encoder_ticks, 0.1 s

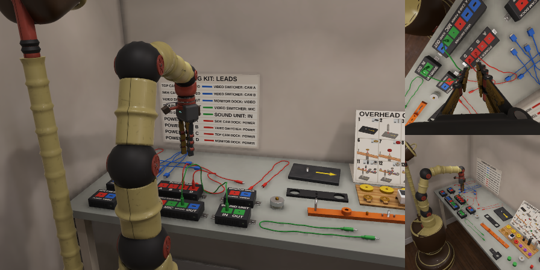R joints -12 -2 16 95 0 71 50, 510 108 1013, 0 1 -100, 61 79 0, 21. Torso joints 20. Base. Camera -564 -446 1489, 86 40 -33, 41 -91 -4
1908,2022,2225,3130,2053,2860,2617,21,20,0,0,2048

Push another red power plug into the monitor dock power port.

1928,2055,2221,3096,2052,2866,2796,21,20,0,0,2048
